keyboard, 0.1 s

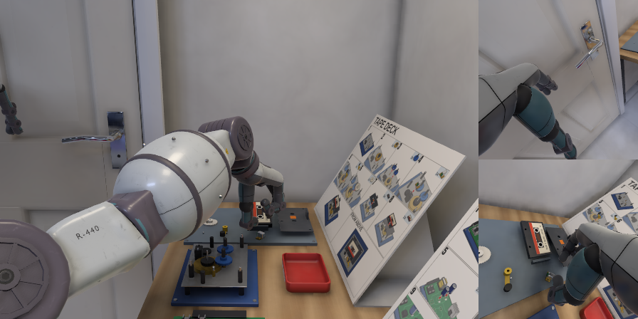R 51 367 806, 5 100 5, 71 -7 70, 18, tips 24 31 133, 26 84 135, 9 54 93. L -549 161 826, 0 100 0, -31 0 -95, 119, tips 21 13 152, 30 -130 154, 6 -130 154. Camera 1215, 0 26 96, 100 1 0

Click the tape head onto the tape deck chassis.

R> f1 index -1 1 2 middle 0 0 2
